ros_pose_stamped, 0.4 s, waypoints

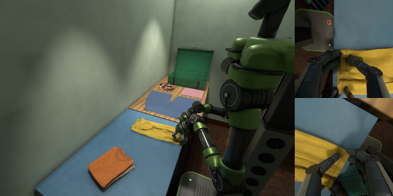R 300 -134 18, 4 2 -100, -87 -49 -5, 17, tips 0 -18 145, 12 16 147, -12 16 147. L 298 -2 18, 6 -1 -100, 100 -1 6, 18, tips 0 19 145, 12 -16 147, -12 -16 147. Base. Camera 210 761 742, 37 -81 -46, -90 -43 2
right_pose: {position: {x: 0.3000, y: -0.1337, z: 0.0184}, orientation: {x: -0.864, y: 0.504, z: -0.012, w: 0.019}}
right_gripper: {position: 0.0171}
right_thumb: {thumb_x: 0.0000, thumb_y: -0.0182, thumb_z: 0.1455}
right_index: {index_x: 0.0115, index_y: 0.0156, index_z: 0.1469}
right_middle: {middle_x: -0.0115, middle_y: 0.0164, middle_z: 0.1466}
left_pose: {position: {x: 0.2984, y: -0.0022, z: 0.0178}, orientation: {x: 0.710, y: 0.703, z: 0.019, w: 0.023}}
left_gripper: {position: 0.0177}
left_thumb: {thumb_x: 0.0000, thumb_y: 0.0186, thumb_z: 0.1451}
left_index: {index_x: 0.0115, index_y: -0.0164, index_z: 0.1467}
left_middle: {middle_x: -0.0115, middle_y: -0.0162, middle_z: 0.1467}
base: {forward: 0.0000, left: 0.0000, turn_left: 0.000}

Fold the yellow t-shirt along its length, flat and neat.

right_pose: {position: {x: 0.3051, y: -0.1304, z: 0.0153}, orientation: {x: -0.864, y: 0.504, z: -0.009, w: 0.016}}
right_gripper: {position: 0.0014}
right_thumb: {thumb_x: 0.0000, thumb_y: -0.0102, thumb_z: 0.1454}
right_index: {index_x: 0.0115, index_y: 0.0061, index_z: 0.1470}
right_middle: {middle_x: -0.0115, middle_y: 0.0086, middle_z: 0.1467}
left_pose: {position: {x: 0.3055, y: -0.0025, z: 0.0157}, orientation: {x: 0.710, y: 0.703, z: 0.018, w: 0.021}}
left_gripper: {position: 0.0039}
left_thumb: {thumb_x: 0.0000, thumb_y: 0.0120, thumb_z: 0.1459}
left_index: {index_x: 0.0115, index_y: -0.0080, index_z: 0.1468}
left_middle: {middle_x: -0.0115, middle_y: -0.0079, middle_z: 0.1470}
base: {forward: 0.0000, left: -0.0001, turn_left: 0.000}
